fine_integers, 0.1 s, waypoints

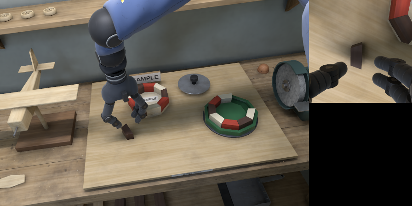R 663 120 108, 0 -1 -100, 18 -98 1, 42, tips 0 -33 176, 15 31 178, -15 31 178. Base. Camera 60 168 737, 70 -17 -69, -31 -95 -8
66330,11984,10832,31159,2759,-23,4166,0,-3295,17643,1517,3123,17776,-1517,3120,17807,0,0,0

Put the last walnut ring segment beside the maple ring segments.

66676,12964,9813,31278,3090,159,4045,0,-3267,17637,1517,3134,17770,-1517,3090,17796,-44,-10,4
